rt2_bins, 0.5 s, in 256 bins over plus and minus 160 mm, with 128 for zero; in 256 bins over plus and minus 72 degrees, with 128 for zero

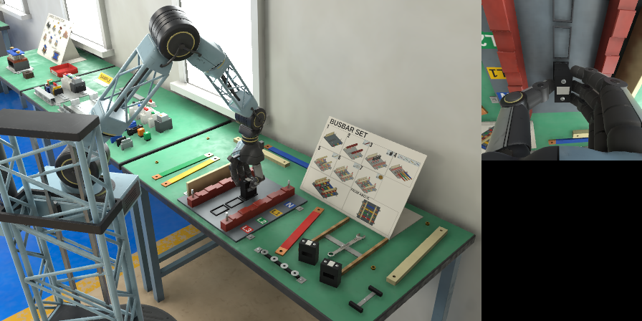R 416 -436 75, 5 7 -100, 59 81 8, 24, tips 0 -23 175, 30 24 178, 0 24 178, -30 24 178. Base. Camera -1123 -823 1066, 84 23 -49, 24 -97 -4

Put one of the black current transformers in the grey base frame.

0 128 128 126 128 128 128 196 128 105 136 128 144 131 128 144 132 128 144 131 128 128 128
